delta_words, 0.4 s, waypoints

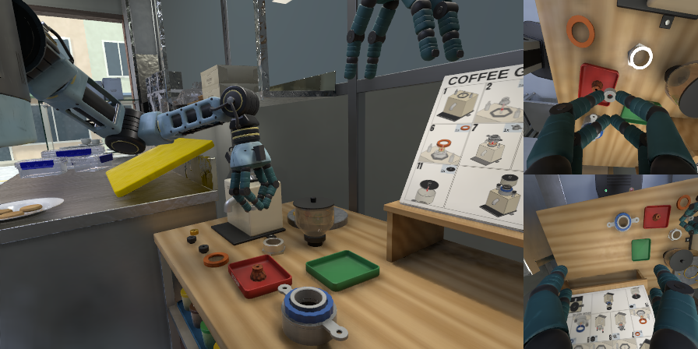R 175 -65 399, 0 100 0, -36 0 93, 112, tips 19 -66 131, 19 66 131, -19 66 131, -19 -66 131. L -20 178 618, 11 98 -14, 80 0 60, 12, tips 18 13 131, 19 -15 131, -19 -7 128, -19 6 129. Base. Camera 324, -1 18 98, 100 6 0

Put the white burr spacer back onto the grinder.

R right 0 L left 7 up 86 away 149 cw 2 close 12t500493497i500512495m500503498r500497498 B500500500
